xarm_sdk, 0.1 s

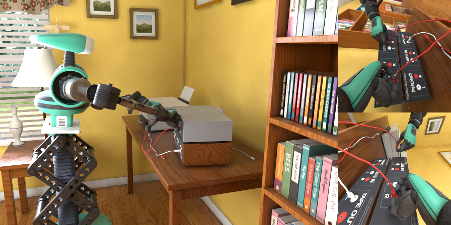R 587 -208 949, 76 3 -65, 15 97 21, 11, tips 18 29 107, 17 66 107, 7 44 72, -10 40 63, -21 39 60. L 565 36 945, 71 4 -70, -21 97 -15, 2, tips 17 -34 107, 19 -56 108, 6 -45 64, -10 -43 57, -22 -42 52. Base. Camera 48 -1669 1380, 30 93 -22, 95 -31 0
right.set_servo_cartesian([587.1, -208.1, 949.0, 162.4, 46.6, 158.5])
right.set_gripper_position(97)
right.move_thumb(17.9, 28.6, 106.8)
right.move_index(17.5, 65.5, 107.3)
right.move_middle(6.6, 43.5, 72.5)
right.move_ring(-9.7, 39.7, 63.1)
right.move_little(-21.2, 38.6, 60.0)
left.set_servo_cartesian([565.0, 36.0, 945.0, -167.6, 44.1, -159.1])
left.set_gripper_position(14)
left.move_thumb(17.0, -33.9, 106.6)
left.move_index(18.5, -56.3, 108.0)
left.move_middle(6.4, -44.6, 63.6)
left.move_ring(-10.4, -42.6, 57.0)
left.move_little(-22.0, -41.6, 51.7)
base.move(0.0, 0.0, 0.0)

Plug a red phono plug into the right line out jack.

right.set_servo_cartesian([586.9, -209.1, 950.5, 162.9, 46.2, 158.8])
right.set_gripper_position(93)
right.move_thumb(18.2, 28.3, 106.6)
right.move_index(17.4, 65.7, 107.2)
right.move_middle(6.6, 43.4, 73.8)
right.move_ring(-9.7, 40.3, 65.8)
right.move_little(-21.1, 38.5, 63.7)
left.set_servo_cartesian([565.5, 36.0, 944.6, -167.6, 44.1, -159.1])
left.set_gripper_position(0)
left.move_thumb(17.3, -38.6, 104.5)
left.move_index(19.5, -50.9, 105.0)
left.move_middle(6.4, -44.3, 63.3)
left.move_ring(-10.5, -42.6, 56.9)
left.move_little(-21.4, -41.4, 51.0)
base.move(0.1, 0.0, 0.0)
